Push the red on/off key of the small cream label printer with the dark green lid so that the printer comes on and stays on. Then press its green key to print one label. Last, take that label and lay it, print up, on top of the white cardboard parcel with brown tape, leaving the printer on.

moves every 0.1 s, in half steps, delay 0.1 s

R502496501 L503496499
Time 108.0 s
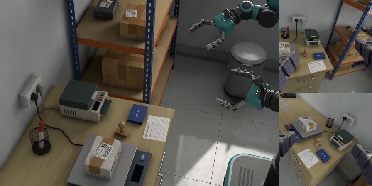C544 R571781624417529453450496586116e666683638 L585768537424522561549457576116e669674527

R503500499 L503500499
R503508499e497512501 L502508501e497512498
R503520499e497526501 L502520501e498524499
R502534501e500538500 L502534501e502538501
R502544501e493548503 L504544500e494546494
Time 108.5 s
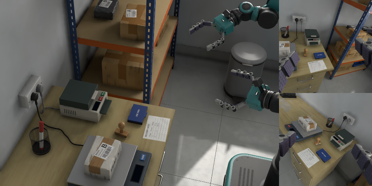C544 R571783623417529453450496586116e666684638 L585770537424522561549457576116e669676527

R502554501e487556506 L503554499e481554484
R502558501e488558504 L503558499e481558484
R503558499e493558503 L502558501e486558489
R504552500e497554501 L502552501e495554497
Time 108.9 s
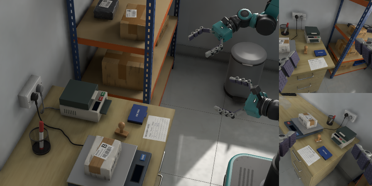C544 R571792624417529453450496586116e664694639 L585779537424522561549457576116e667685526

R504552500e500554500 L503552502e497554498
R503552502e499554502 L504552500e497554498
R502552501e497554501 L503552499e497554498
R500550500e500554500 L503550499e500554500
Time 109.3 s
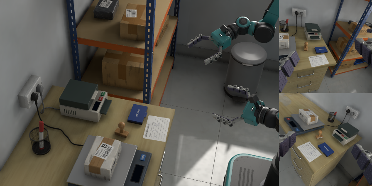C544 R571802624417529453450496586116e664704639 L585790537424522561549457576116e666695525

R503548499e500552500 L502548501e500552500
R503552499e497552501 L502550501e497552498
R503550499e500554500 L502550501e498554499
R502552501e497554501 L503550499e497554498
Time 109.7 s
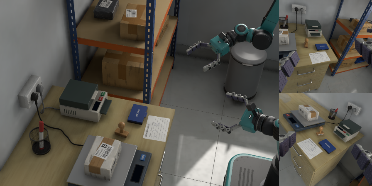C544 R571812624417529453450496586116e664713639 L585799537424522561549457576116e666705525

R502552501e499554502 L503552499e497554498
R503552502e499554502 L503552499e497554498
R503552499e499554502 L502552501e495554497
R503548499e501552498 L502548501e502552504
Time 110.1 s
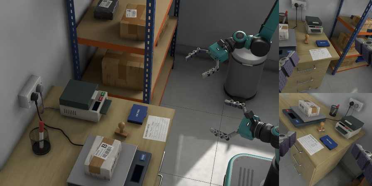C544 R571821624417529453450496586116e664723639 L585808537424522561549457576116e666715525

R503540499e509546496 L502540501e513548513
R502526501e512536496 L503528499e517536515
R502514501 Le512522512
hold
